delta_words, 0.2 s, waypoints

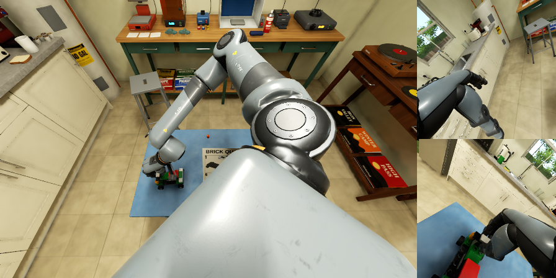R -231 619 204, -3 100 0, -100 -3 -8, 10, tips 17 31 123, 24 58 125, 6 58 125, -14 43 57. L -602 310 -146, -1 100 1, 72 1 -69, 96, tips 17 13 122, 29 -106 123, 6 -107 125, -18 -107 121. Base. Head -46 58. Camera 723, 0 84 53, 100 0 0

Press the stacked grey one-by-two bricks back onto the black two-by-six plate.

R open 1t500499500i500501500m500501500r500500500 L right 0 tipaway 0 B500500500 E501500
